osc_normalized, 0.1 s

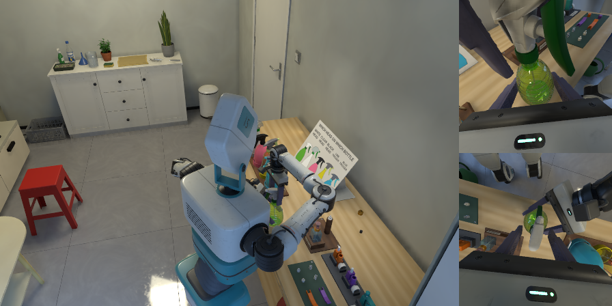R 403 111 167, 0 -1 -100, 27 96 -1, 70. L 405 100 55, 34 -72 -60, -91 -42 -1, 85. Base. Camera -428 -734 1239, 46 68 -57, 82 -57 -2

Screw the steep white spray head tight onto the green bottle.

[0.000, 0.000, -0.005, 0.000, 0.000, 0.000, -0.09, 0.000, 0.000, 0.000, 0.000, 0.000, 0.000, -0.25, 0.000, 0.000, 0.000]
